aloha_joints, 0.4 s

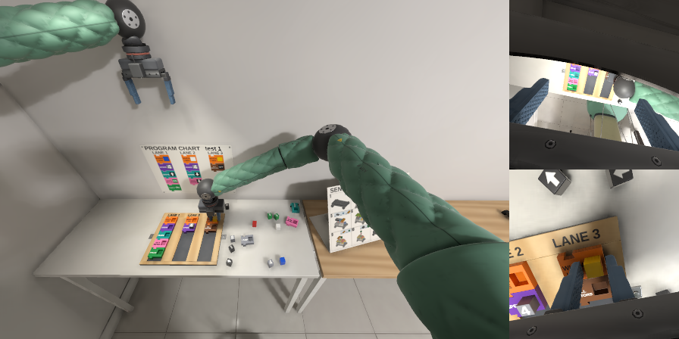R joints 87 4 -118 93 -97 62 -88, 651 202 40, 1 0 -100, 0 -100 0, 30. L joints 121 55 -104 100 109 -98 45, 756 351 575, 0 0 -100, 0 -100 0, 110. Torso joints 751. Camera 151 6 761, 77 0 -63, 0 -100 0
[2.109, 0.962, -1.812, 1.753, 1.897, -1.715, 0.777, 1.00, 1.510, 0.062, -2.055, 1.615, -1.691, 1.084, -1.539, 0.27, 0.751]

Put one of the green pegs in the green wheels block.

[2.109, 0.962, -1.812, 1.752, 1.897, -1.715, 0.778, 1.00, 1.539, 0.106, -2.042, 1.666, -1.681, 1.099, -1.479, 0.27, 0.751]
